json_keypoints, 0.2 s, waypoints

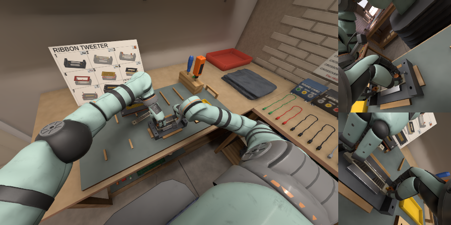R 394 -293 55, -2 -17 -99, 99 -10 0, 4, tips 13 27 105, 13 51 106, 5 36 62. L 397 -177 65, 0 0 -100, 95 31 0, 8, tips 13 -28 104, 18 -49 105, 3 -49 105. Base. Camera 133 -45 516, 52 -37 -77, -51 -86 7
{"right": {"points": [396.1, -272.6, 173.3, 381.9, -292.0, 55.1, 405.6, -294.4, 55.1], "thumb": [12.6, 27.1, 105.0], "index": [13.3, 50.7, 106.2], "middle": [5.2, 36.3, 62.3]}, "left": {"points": [396.5, -176.6, 185.2, 410.2, -172.3, 65.2, 383.5, -181.0, 65.1], "thumb": [12.7, -28.5, 104.1], "index": [18.1, -49.4, 105.1], "middle": [3.5, -49.1, 105.2]}, "base": [0.0, 0.0, 0.000]}

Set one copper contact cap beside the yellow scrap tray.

{"right": {"points": [396.0, -272.9, 173.0, 383.7, -292.4, 54.9, 403.6, -294.4, 54.8], "thumb": [14.6, 39.2, 101.3], "index": [15.3, 39.0, 101.7], "middle": [5.2, 36.3, 59.8]}, "left": {"points": [396.5, -176.8, 185.2, 406.5, -173.7, 65.2, 387.3, -179.9, 65.2], "thumb": [12.7, -35.6, 102.2], "index": [17.3, -45.4, 103.7], "middle": [3.8, -44.3, 103.2]}, "base": [0.1, 0.2, 0.000]}
